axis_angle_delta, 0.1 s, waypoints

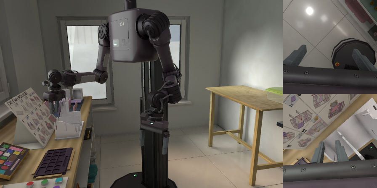R 451 -245 903, 8 -18 -98, -92 -40 0, 26. L 245 370 832, 17 3 -99, 17 -99 0, 110. Base. Camera 791 963 1251, -62 -75 -22, -76 64 -3

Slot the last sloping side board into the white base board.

right position: 2.8 -3.7 1.0; rotation: -0.03 0.00 -1.00 17.7
left position: 0.0 -0.1 0.0; rotation: 0.43 -0.30 -0.85 0.2
base: 0.0 0.0 0.0
